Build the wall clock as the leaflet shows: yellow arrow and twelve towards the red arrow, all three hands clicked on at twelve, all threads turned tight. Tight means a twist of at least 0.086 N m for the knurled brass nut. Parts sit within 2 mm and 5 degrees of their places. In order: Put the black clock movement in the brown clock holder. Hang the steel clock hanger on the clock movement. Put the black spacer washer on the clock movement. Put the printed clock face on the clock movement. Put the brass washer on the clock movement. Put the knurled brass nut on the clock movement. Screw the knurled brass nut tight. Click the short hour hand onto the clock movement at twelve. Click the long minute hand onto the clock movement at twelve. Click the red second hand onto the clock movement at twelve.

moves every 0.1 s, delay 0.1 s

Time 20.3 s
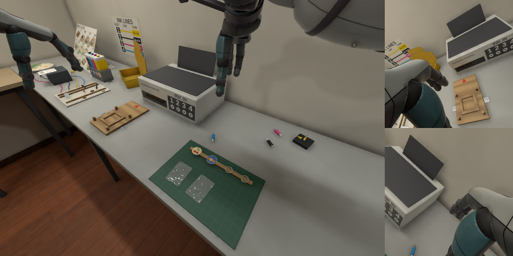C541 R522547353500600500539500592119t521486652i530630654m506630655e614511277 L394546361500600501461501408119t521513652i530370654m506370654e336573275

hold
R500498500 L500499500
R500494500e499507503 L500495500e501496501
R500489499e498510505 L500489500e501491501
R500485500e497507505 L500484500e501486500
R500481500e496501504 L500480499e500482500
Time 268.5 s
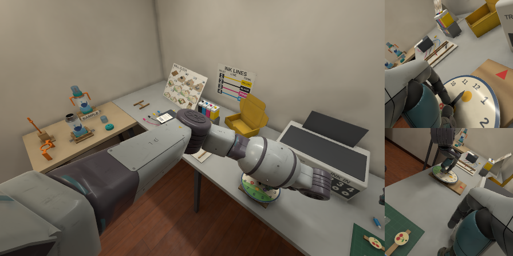C541 R683647307493599491416499554027t522525653i522590655m509554593e662557210 L577670343488599506559512421000t525455633i527430635m509445580e495585339

hold
hold
L500501501500502500500
L500501501500503500500
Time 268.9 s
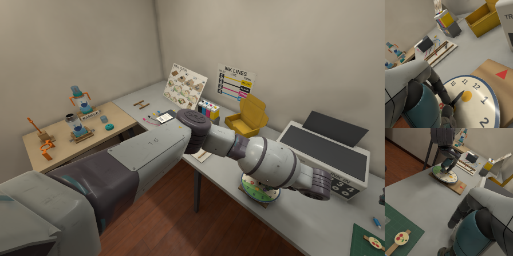C541 R683647307493599491416499554027t522525653i522590655m509554593e662557210 L578670343488599506559512420000t525455633i527430635m509445581e495585339

L500502500
L500503500500501500500i501504498m500500499
L500505500t501495498
L500506500t501494498i501505498m500499498
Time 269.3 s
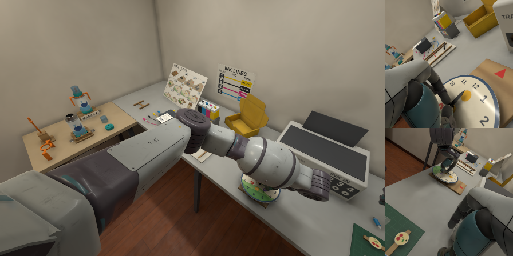C541 R683647307493599491416499554027t522525653i522590655m509554593e662557210 L578670343488599507557513419000t525455633i527430635m509445581e495585340

L500507501i501506498
L500508501t501493497i501507497
L500508501m500500499
L500508501
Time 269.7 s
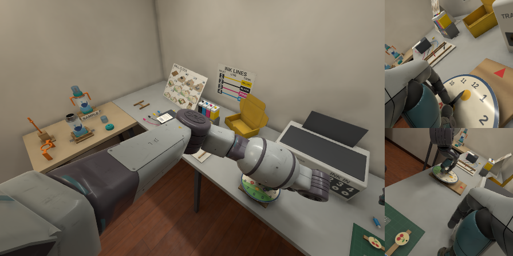C541 R683647307493599491416499554027t522525653i522590655m509554593e662557210 L578671343488599507557513419000t524455632i527430635m509444579e495585340

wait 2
L500505501
L499502501
L500500501
L500498501
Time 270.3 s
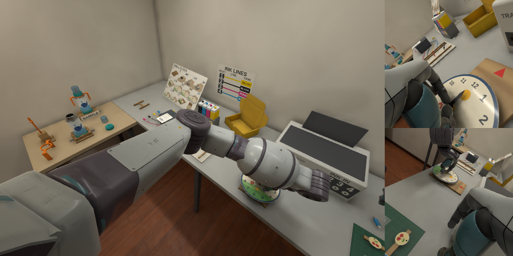C541 R683647307493599491416499554027t522525653i522590655m509554593e662557210 L578670343488599507557513419000t524455632i527430635m509444579e495585340

L500497501
L500496501
hold
Lt501495498i501505497
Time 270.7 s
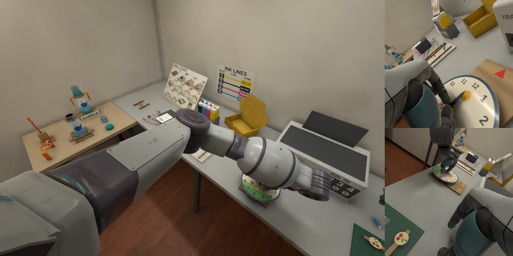C541 R683646307493599491416499554027t522525653i522590655m509554593e662557210 L577669343488599507557513419000t524455633i527430636m509444579e494585340

Lt500497499i500503498
Lm500500502
hold
L500501499500501500500i501503498
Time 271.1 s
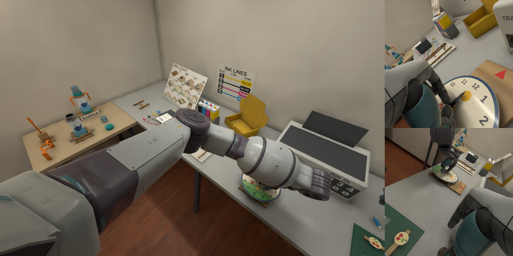C541 R683646307493599491416499554027t522525653i522590655m509554593e662557210 L578669343488599507557513419000t524455633i527430636m509444579e494585340

L499501500500503500500e500495502
L499501500500504500500
L500501501500503500500m500501501
L500502500
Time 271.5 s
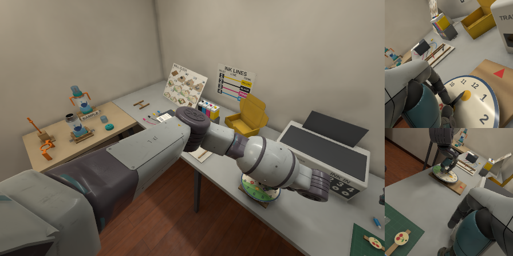C541 R683646307493599491416499554027t522525653i522590655m509554593e662557210 L577670343488599507554513417000t524455633i528430636m509444580e494583340

L500502500
hold
hold
Lt500496498i500504498
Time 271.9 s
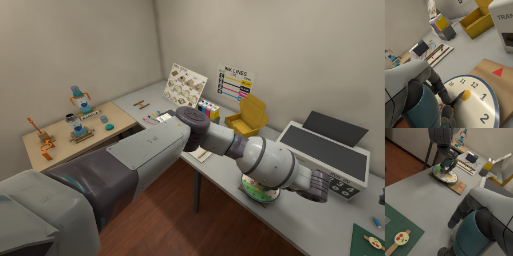C541 R683646307493599491416499554027t522525653i522590655m509554593e662557210 L577670343488599507553513416000t524455633i528430635m509445581e494584340

Li500503499
Lt500497499i500502499
Lt500499500i500501500
Lt500501500i500499500
hold
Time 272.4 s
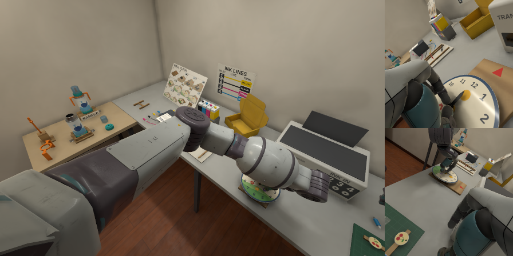C541 R683647307493599491416499554027t522525653i522590655m509554593e662557210 L578670343488599507553513416000t524456633i527430636m509445581e494584340

Lt500501500i500498500
Lt500502500i500498500
Lt500504500i500497500
Lt500506500i500496500
hold
Lt500501500i499498500m500501504
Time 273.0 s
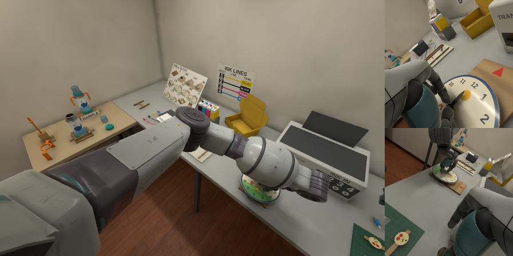C541 R683647307493599491416499554027t522525653i522590655m509554593e662557210 L577670343488599507553513416003t524460633i527426636m509445581e494584340

Lt500499500m500500507
Lt500498500m500500508
Lm500500507
L500499500
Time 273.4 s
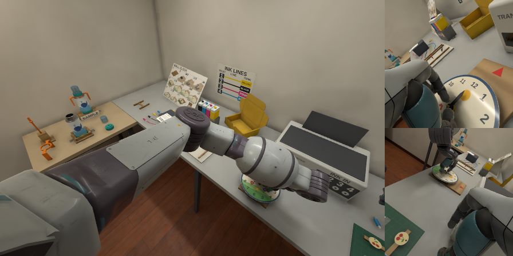C541 R683647307493599491416499554027t522525653i522590655m509554593e662557210 L577670343488599507553513416005t524460633i526424636m509446588e494584340

hold
hold
L500499500m500500501
L500496500
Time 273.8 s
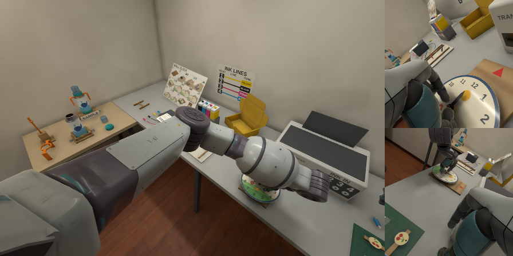C541 R683647307493599491416499554027t522525653i522590655m509554593e662557210 L577670343488599507553513416004t524460633i526424636m509446592e494583340

L500493500
L500490500
L500489500
L500488500
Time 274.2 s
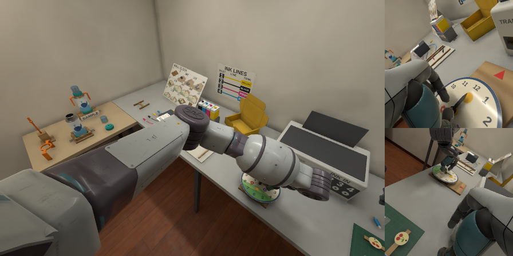C541 R683647307493599491416499554027t522525653i522590655m509554593e662557210 L577666343488599507553513416004t524460633i526424636m509446593e494582341

L500490500
L500494500
hold
hold
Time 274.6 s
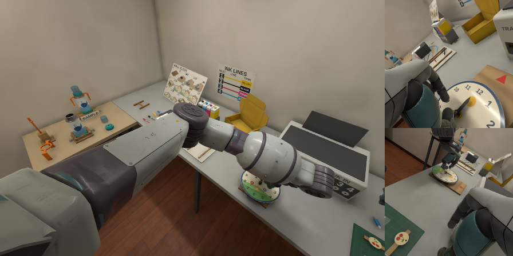C541 R683647307493599491416499554027t522525653i522590655m509554593e662557210 L577663343488599507553513416004t524460633i526424636m509446593e493581342

Ri500501500
Rt500496501i500506501
Rt499484502i499518502
Rt499472501i499528500
Rt500468498i500527498
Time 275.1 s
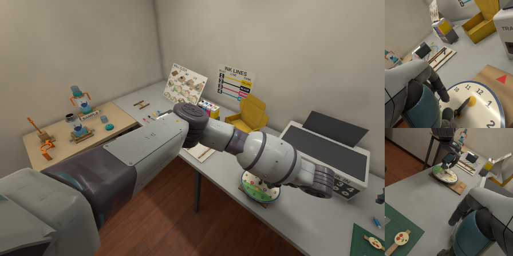C541 R683647307493599491416499554053t521508656i521610657m509554593e662557210 L577663343488599507553513416004t524460633i526424636m509446593e493581342

Rt501478496i501520496
hold
hold
hold
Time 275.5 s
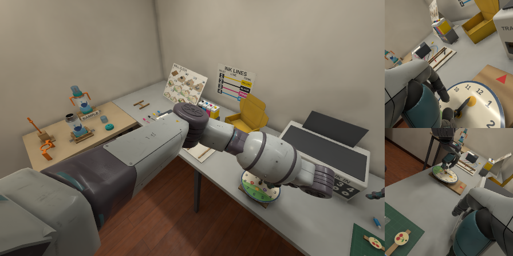C541 R683647307493599491416499554084t522487652i522629653m509554593e662557210 L577663343488599507553513416004t524460633i526424636m509446593e493581342

hold
R488498497500502500500t500507501i500492502 L497492510500502500500
R475496496499505500500t500510502i500488502 L494484521500503499500e487482511
R460493497499507500500t500512501i500487501 L486474532500505498500
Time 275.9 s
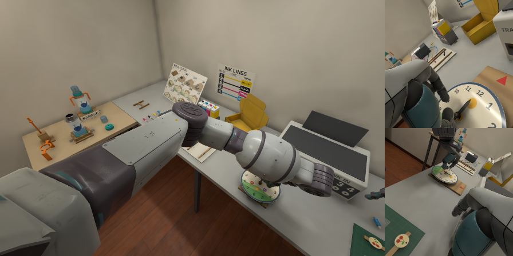C541 R680646306492599491417499556078t522491653i522625654m509554593e661556208 L576662345488599508552513415004t524460633i526424636m509446593e492580342

R450492501500509501500t500511500i500489500 L478471536500507498500
R441493507500511502500t500511500i500490500 L468471541499509498500e451471524
R437494513500513502500t500510500i500490500e501493482 L461471543499511497500e442468523
R436495520500513502500t500509498i500490493e500494492 L453473542499512497500e432469521
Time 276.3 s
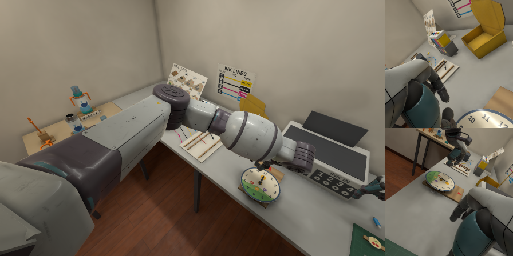C541 R656644309490599491427499568053t522507653i522607655m509554593e663553196 L565649363492599509541511409004t524460633i526424636m509446593e473566353

R437495524500513502500t500510492i501490488e500496499 L448477538499512497500e426472516
R438497527500513503500t501511485i502491484e500498508 L443482534499512497500e422476510
R439497529501514503500t502510483i502492488e500497514 L441483531499513497500e418478504
R441498531501514502500t502507488i502491493e500496521 L439485527499513497500e415480497
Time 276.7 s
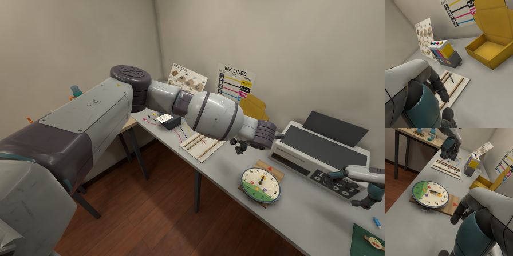C541 R631642319486599492441498581031t523521639i524593638m509554593e663551199 L543640377498600509524509403004t524460633i526424636m509446593e441555357

R441499533501513502500t501507494i502491497e499496528 L437489524498513497500e414484491
R442499536501513502500t500508498i501491499e498494535 L436491521498513496500e413486484
R443500537501513502500t500509500i501490500e496492542 L434493519498514496500e413488477
R444501539501514501500i500496500e493490548 L433495515498514497500e415490469
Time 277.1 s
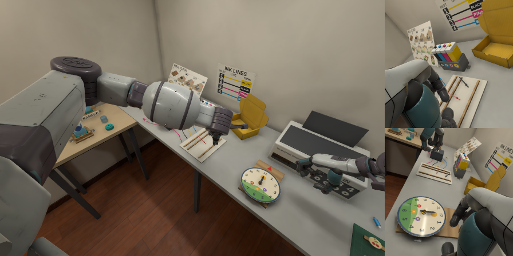C541 R607642333482598495457497590016t524531633i526581635m509554593e662548212 L517636385503600506505506400004t524460633i526424636m509446593e406549351

R445501540501514501500t500506500i500495500e490490552 L432495512498513497500e418492463
R446501541501513502500t500507499i501496500e487494554 L432498508497513497500e421494457
R447505541501513502500t500498500i500499500 L431502504497513497500e425498452
R449504543501513501500t500499499i500496499m500500499 L432501500497513497500e430497448
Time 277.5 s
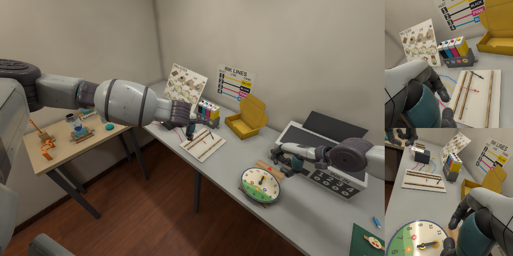C541 R588643347480598498473496596006t524538633i527576635m509554593e659546229 L493636389507600503489504401004t524460633i526424636m509446593e382547340

R449504545501514501500t500499500i500499500m499500500 L433503494497513497500
R451506546501514501500t500504500 L434506487497513497500
R452507548502514501500t500504501e472530550 L437506480497512497500
R454507549502514501500t500501500i500499500e468528551 L446508474498510498500
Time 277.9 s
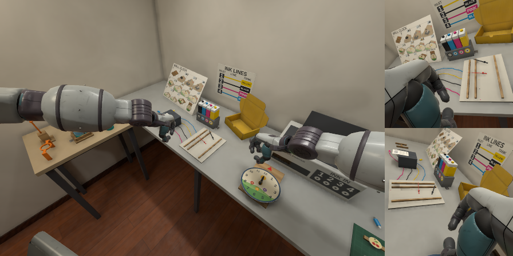C541 R567644365478597502491496600006t524538633i527575635m508554593e650553249 L466637385510599498471502404004t524460633i526424636m509446593e356547317

R455509551502514501500t500503499i500496499m500500498e464528551 L457508473498508498500
R458512552501514500500t500501500i500500501m501500500e460529550 L475507481498505499500
R461513554501513500500t500502500i500499500e456527548
R464514556502513501500i500502500e452525546 L501501500
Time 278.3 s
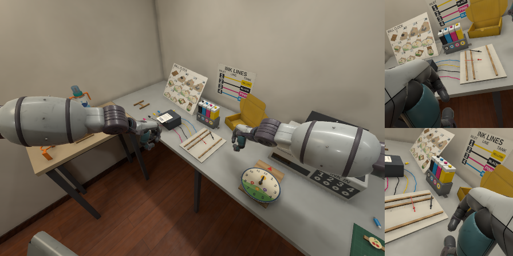C541 R547648388477597507512496599003t524540633i527574635m509554592e632566275 L451639376512599496461501408004t524460633i526424636m509446593e341548297

R467518557502514501500i500501500e449525543
R472519558502513500500t500501500e446524540
R478521556502512500500e445523536
R487520548502510500500e452519528
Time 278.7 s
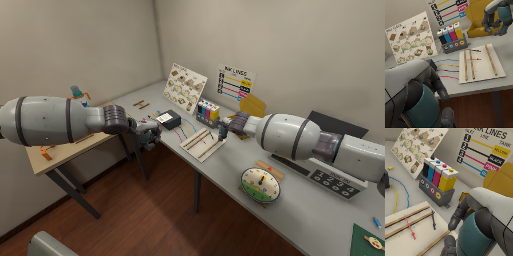C541 R536654408476596511527495596002t524541633i527574635m509554592e616573288 L451639376512599495461500408004t524460633i526424636m509446593e341548297

R494518538502508499500e462515520
R500511522502505499500
R501505509
hold
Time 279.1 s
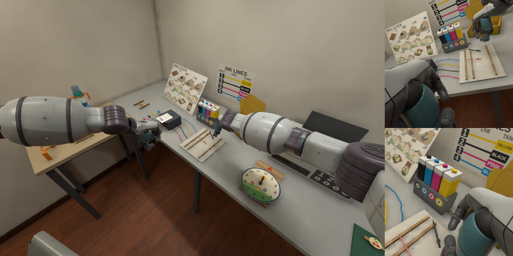C541 R534660421477596514535494593002t524542633i527574635m509554592e601578296 L452640375512599495461500408004t524460633i526424636m509446593e342548297

hold
R499510503500501500500
R497519506500502500500
R496525508500502499500
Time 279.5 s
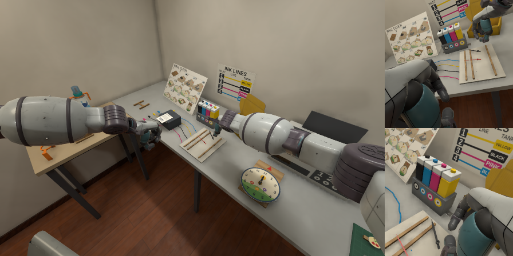C541 R533664423478596515537494593002t524542633i527574635m509554592e598581297 L451639376512599495461500408004t524460633i526424636m509446593e341548298

R497523508 L500500501
R497521508500502499500e483509505
R497522506e483509505
R497519505
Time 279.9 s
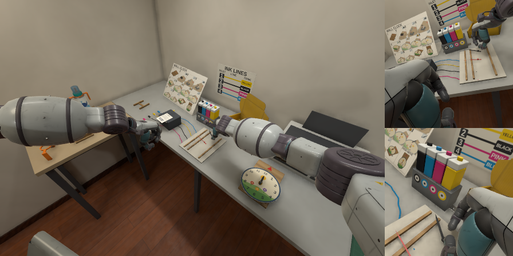C541 R532672426479597515539494592002t524542633i527574635m509554592e592585298 L451639376512599495461500408004t524460633i526424636m509446593e341548297

R499516503
R499511501
R499507500
hold
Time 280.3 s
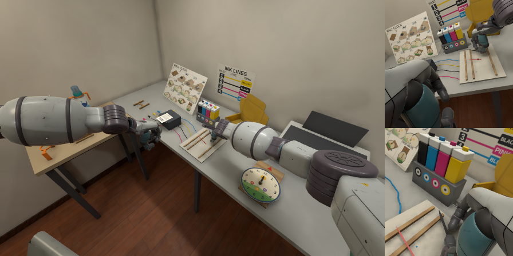C541 R531678427479597515539494592002t524542633i527574635m509554592e588588299 L451639376512599495461500408004t524460633i526424636m509446593e341548297

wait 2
Rt500503500i500497500
Rt500505500i501495500
hold
Rt500504500i501495500
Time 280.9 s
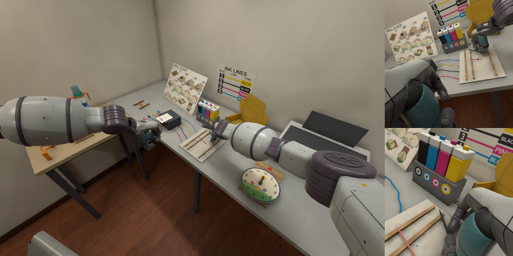C541 R531678427479597516539494592000t524544633i527572635m509554592e587589299 L451639376512599495461500408004t524460633i526424636m509446593e341548297

Rt500503500i500495500
Rt500500499i500499499
Rt500503497i500497497m500500498
Rt501506496i501495496m500499496
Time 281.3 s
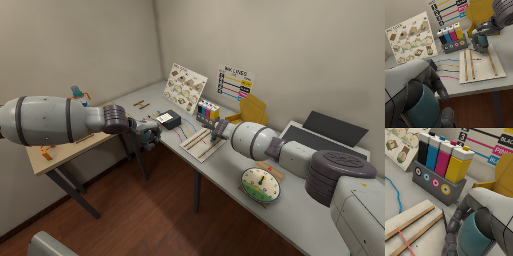C541 R531678427479597516539494592000t524546634i527569636m509554592e587589299 L451639376512599495461500408004t524460633i526424636m509446593e341548297

Ri501494497
Rt501507497m500500496
Ri501493497m500500496
Rm500500496
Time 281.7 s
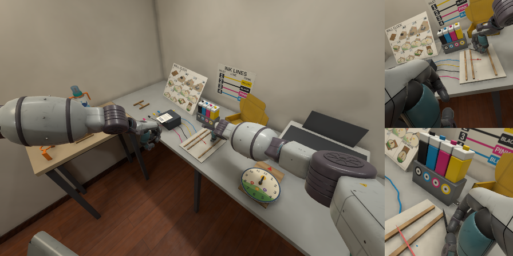C541 R531678427479597516539494592000t524546633i527569636m509554587e587589299 L451639376512599495461500408004t524460633i526424636m509446593e341548297

Rm500500496
hold
Rm500500496
hold
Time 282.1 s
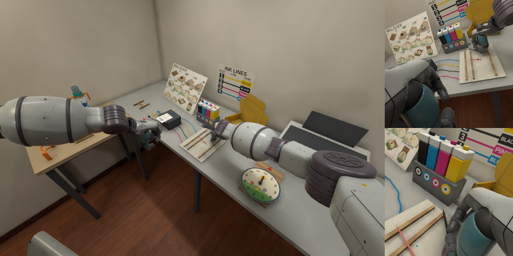C541 R531678427479597516539494592000t524546633i527569636m509554583e587589299 L451639376512599495461500408004t524460633i526424636m509446593e341548297

hold
R500496500m500502498 L500500499
R500491500 L499500499
R501486500500501500500
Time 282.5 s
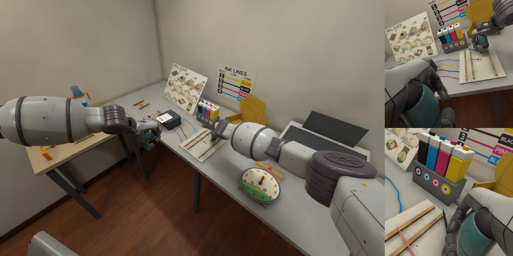C541 R531678427479597516539494592000t524546633i527569636m509554580e588589299 L451639375512599495461500408004t524460633i526424636m509446593e341548297

R502484497
R505483490500503500500e515489497 L500501500500500501500
R510481482499506499500
R516480472498509498500
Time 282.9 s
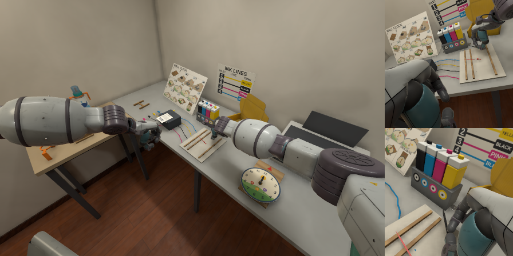C541 R532671425480597516541493591000t524546633i527569636m509556579e592586299 L451640375511599495461500408004t524460633i526424636m509446593e341548297

R520481462498511498500 L501500499
R525483454498513498500e539491481
R528485448497515498500e539490479
R530489444496515498500e536492477
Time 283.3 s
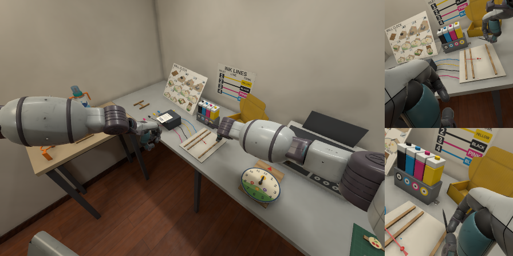C541 R542663408485597518556493582000t524546633i527569636m509556579e610581290 L451639375511599495461500408004t524460633i526424636m509446593e341548297

R531490444496515498500e533494475
R531493444495515498500e531496475
R531496443495516498500e528498475
R531498443495516498500e527500474
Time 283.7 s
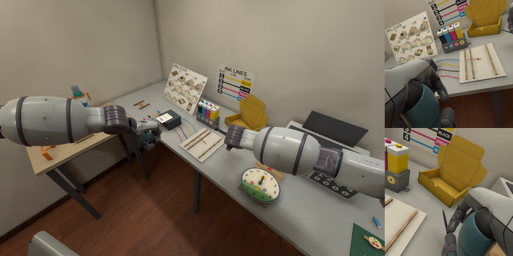C541 R553659389490598517571495571000t524546633i527569636m509556579e620580282 L451640376511599495461500408004t524460633i526424636m509446593e341548298

R531497444495516498500e525499473
R531501443495516499500e524501473
R531502443495516499500e523501472
R531503444495516499500e521502471
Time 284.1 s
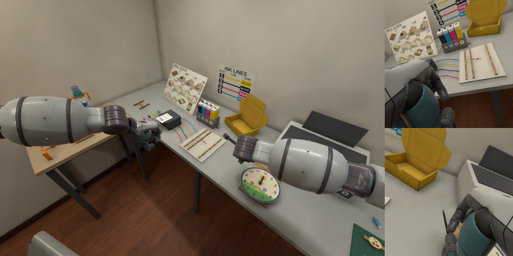C541 R566658365495599515584496553000t524546633i527569636m509556579e631580270 L451639375511599495461500408004t524460633i526424636m509446593e341548297

R530503447495515498500e518503472
R525505455495514499500e514504476
R519506465496511499500e510504482
R511504481497507499500
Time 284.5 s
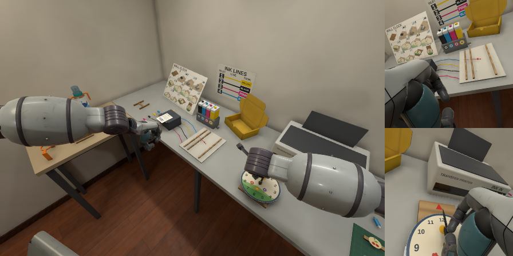C541 R578660342499599510594498533000t524546633i527569636m509556579e641581257 L451640375511599495461500408004t524460633i526424636m509446593e341548298

hold
hold
hold
R500500500 L504497507500509500500
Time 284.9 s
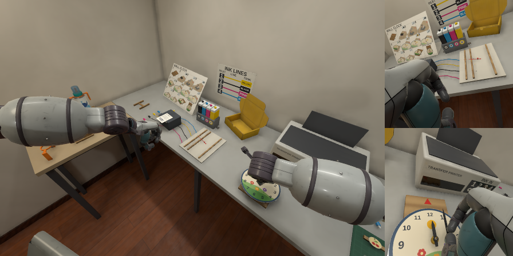C541 R580661339500600509596498529000t524546633i527569636m509556579e641582256 L451640375511599495461500408004t524460633i526424636m509446593e341548297

L508494514500518500500
L511495521500524500500
L513498524499525499500
L514499526499526499500
